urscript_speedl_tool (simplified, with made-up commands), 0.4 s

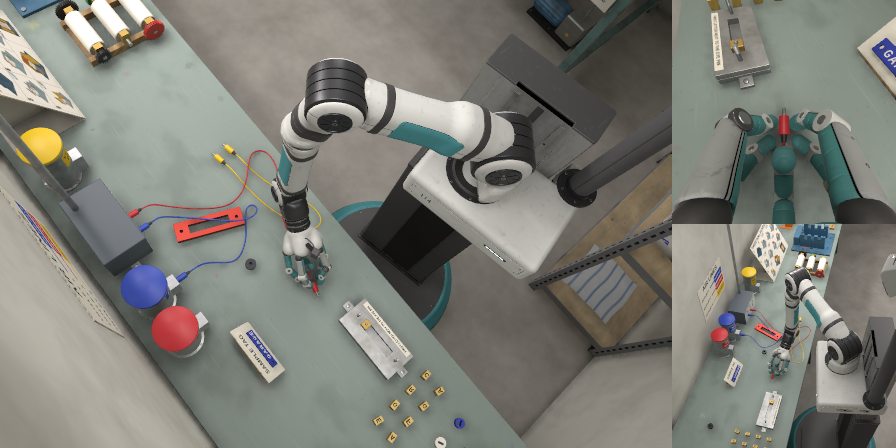R 145 1300 312, 30 66 -69, -75 60 26, 27, tips 0 -25 147, 23 -8 146, 11 15 146, 12 -17 93, -18 -6 146. Base. Camera 1323, 15 93 33, 99 -16 0

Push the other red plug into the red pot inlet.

speedl(in_tool([-0.008, 0.010, 0.021, 0.00, 0.00, 0.00]), a=5)
rq_move(211)
set_thumb([0.000, 0.000, 0.000])
set_index([0.000, 0.000, 0.000])
set_middle([0.000, 0.000, 0.000])
set_ring([0.000, 0.000, 0.000])
set_little([0.001, 0.000, 0.003])
set_base([0.000, 0.000, 0.000])
